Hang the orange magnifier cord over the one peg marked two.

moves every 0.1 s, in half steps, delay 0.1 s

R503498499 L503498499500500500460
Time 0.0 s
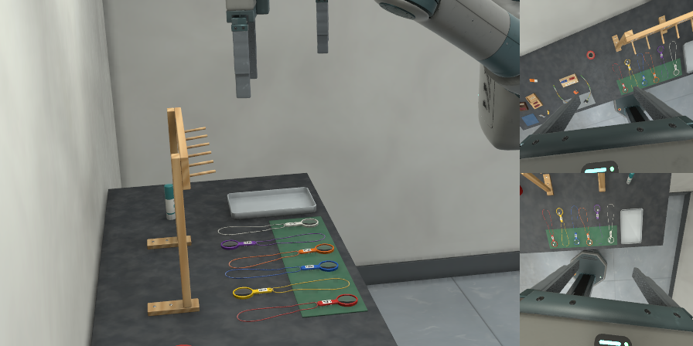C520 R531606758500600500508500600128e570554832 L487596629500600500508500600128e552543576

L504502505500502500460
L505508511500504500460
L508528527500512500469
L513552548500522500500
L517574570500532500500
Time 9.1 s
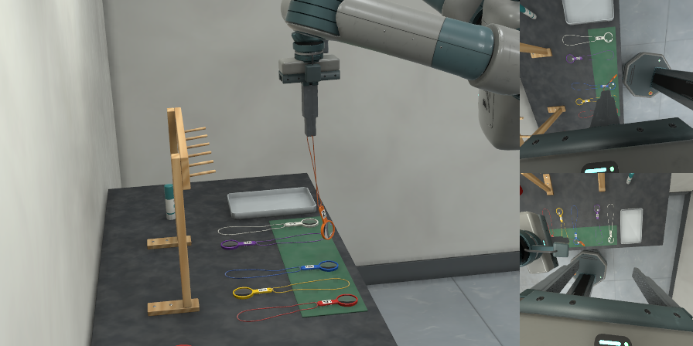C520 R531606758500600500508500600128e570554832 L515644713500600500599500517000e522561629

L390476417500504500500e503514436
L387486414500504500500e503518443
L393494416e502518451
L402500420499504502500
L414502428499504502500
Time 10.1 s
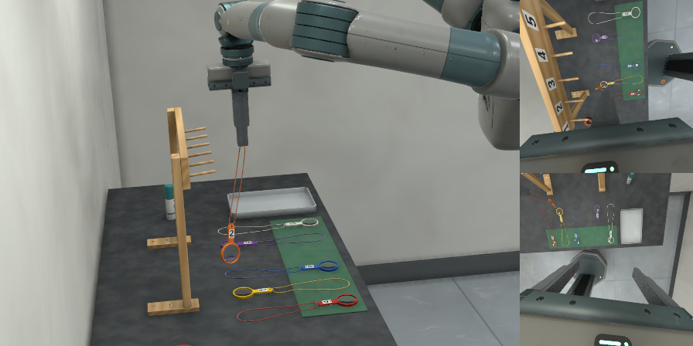C520 R531606758500600500508500600128e570554832 L479643686501600500599499512000e522568613

L469500478
hold
L495498494
hold
hold
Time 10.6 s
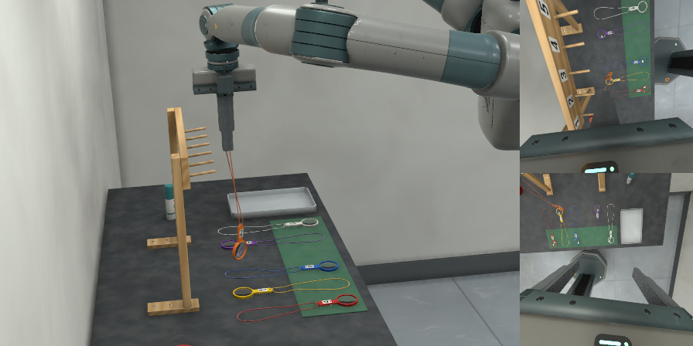C520 R531606758500600500508500600128e570554832 L474643683500600500599500511000e522570612

hold
hold
hold
L503498499
hold
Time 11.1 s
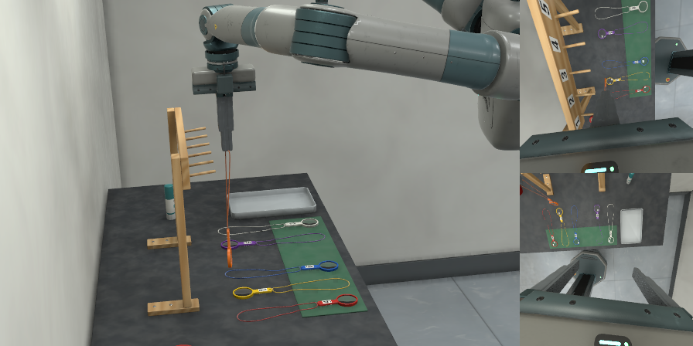C520 R531606758500600500508500600128e570554832 L474643683500600500599500512000e522570612

hold
L503498499
hold
hold
hold
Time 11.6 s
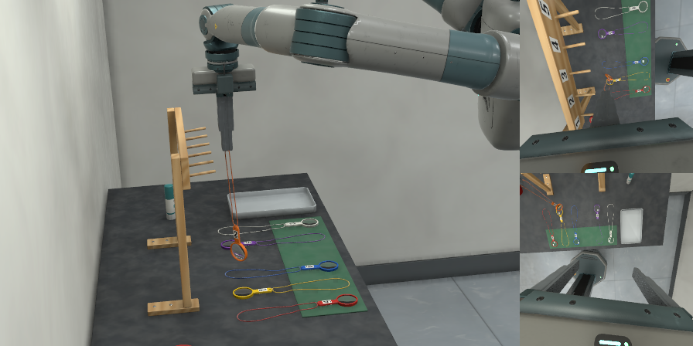C520 R531606758500600500508500600128e570554832 L474643683500600500599500512000e522570612

hold
hold
hold
hold
hold
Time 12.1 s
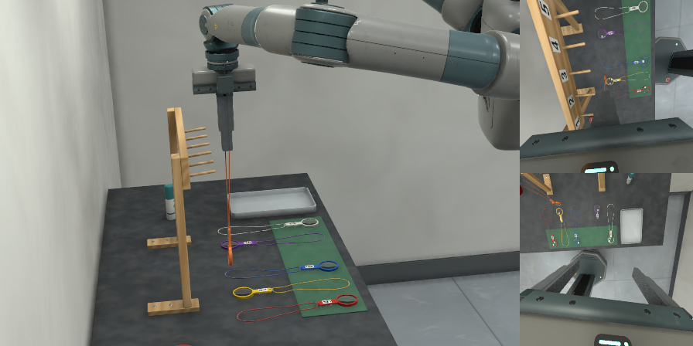C520 R531606758500600500508500600128e570554832 L474643683500600500599500511000e522570612

hold
hold
hold
hold
hold
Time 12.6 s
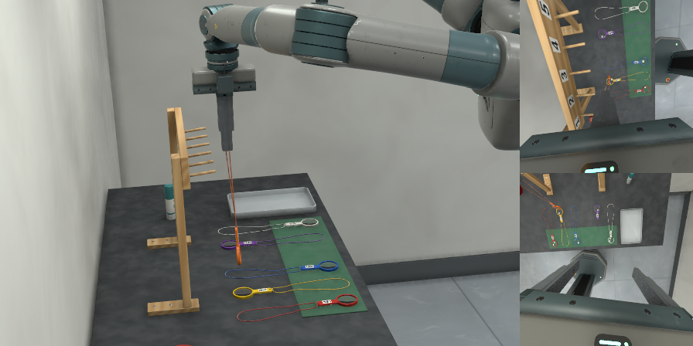C520 R531606758500600500508500600128e570554832 L474643683500600500599500511000e522570612

hold
hold
hold
hold
hold
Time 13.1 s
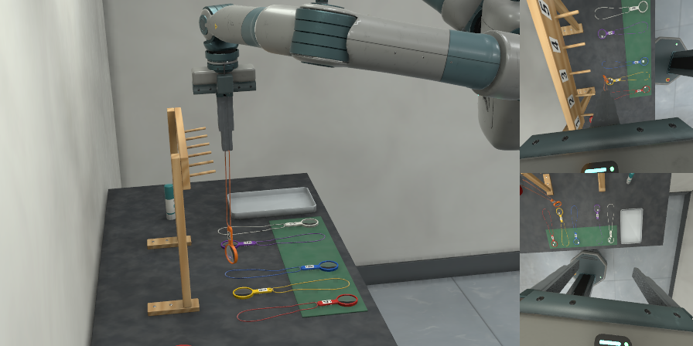C520 R531606758500600500508500600128e570554832 L474643683500600500599500511000e522570612

hold
hold
hold
hold
L501498498
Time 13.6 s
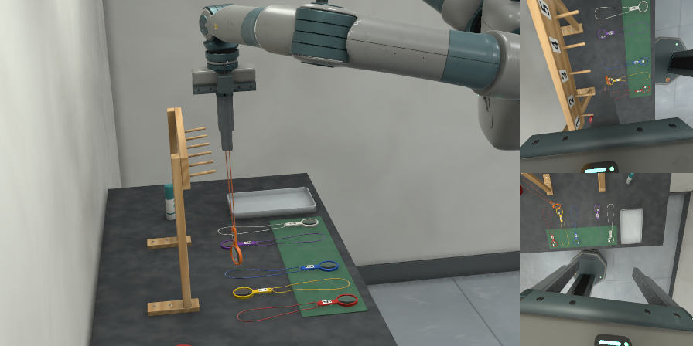C520 R531606758500600500508500600128e570554832 L474643683500600500599500511000e522570612

L495498497
L488500496e496498517
L481500496e494504520
L475502497e492508522
L473504496e491510523
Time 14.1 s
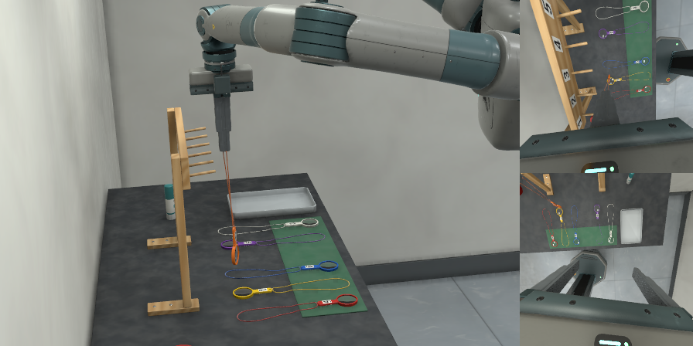C520 R531606758500600500508500600128e570554832 L471643683500600500599500512000e522570614

L472506495e490512525
L470506494
L470508494
L470510494
L472512495
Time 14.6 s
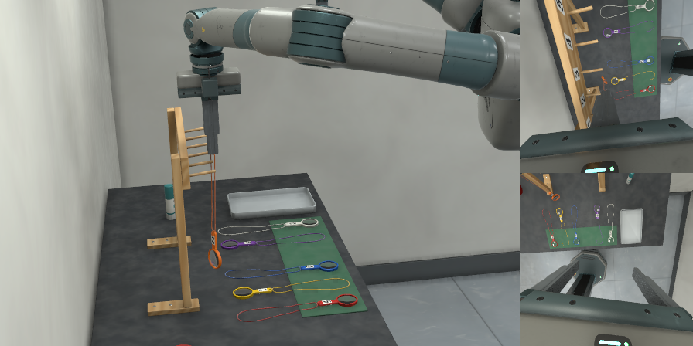C520 R531606758500600500508500600128e570554832 L465645682500600500599500511000e520572617

L473514496
L478514497
L485510497
hold
L499500497
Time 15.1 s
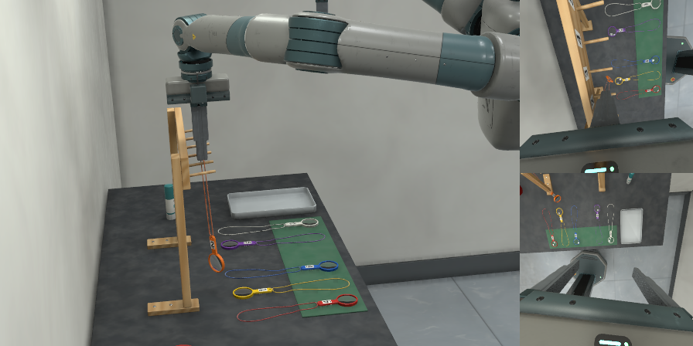C520 R531606758500600500508500600128e570554832 L460648682500600500599500511000e519575620

hold
hold
hold
hold
hold
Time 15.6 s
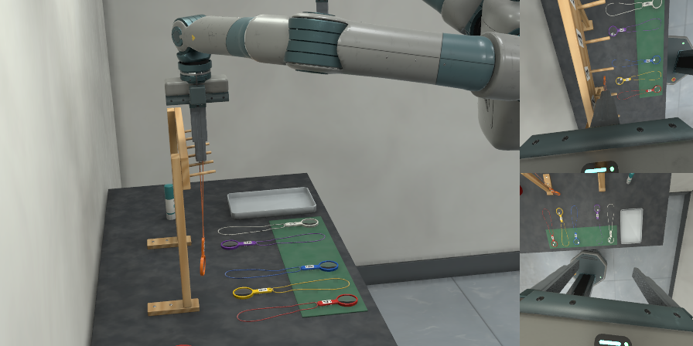C520 R531606758500600500508500600128e570554832 L460648682500600500599500511000e519575620

hold
hold
hold
hold
hold
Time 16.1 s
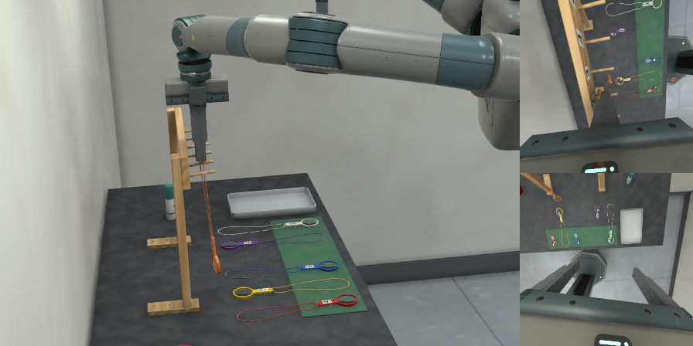C520 R531606758500600500508500600128e570554832 L460648682500600500599500511000e519575620

hold
hold
hold
hold
hold
